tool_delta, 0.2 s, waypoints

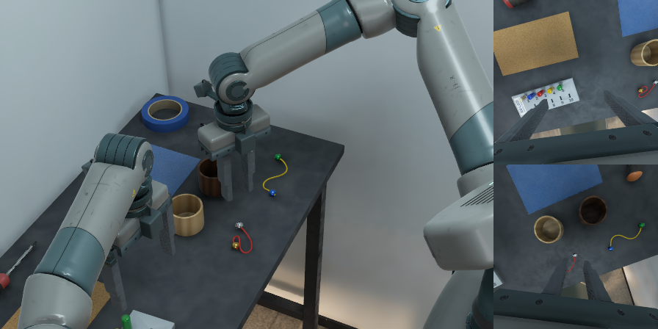R -43 999 1055, 0 100 0, 83 0 56, 36. L -198 979 827, 0 100 0, 51 0 86, 128. Camera 1907, -2 66 75, 100 2 0

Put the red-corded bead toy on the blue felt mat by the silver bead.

R500500525 L500501524500500500500
